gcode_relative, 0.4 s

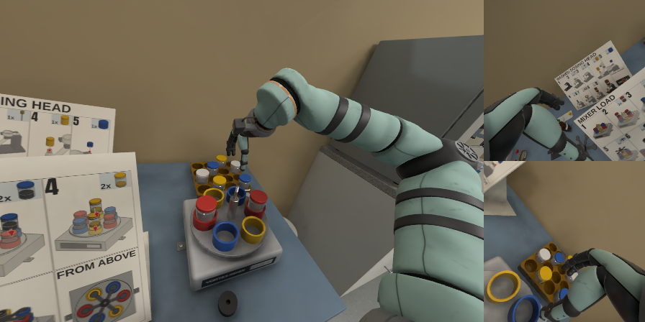R 525 -302 212, -1 -1 -100, 98 -17 -1, 63, tips 13 1 105, 18 77 105, 3 77 105. L 457 266 455, 0 0 -100, -100 0 0, 81, tips 13 10 103, 18 -89 104, 3 -90 105. Base. Head -38 15. Camera 238 -57 418, 64 -59 -48, -58 -79 19

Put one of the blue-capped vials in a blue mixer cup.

T1 G91 G1 X80.8 Y-0.1 Z-42.6 A0.2 B0.1 C-1.7 S63.2
T2 G91 G1 X-0.3 Y0.3 Z0.0
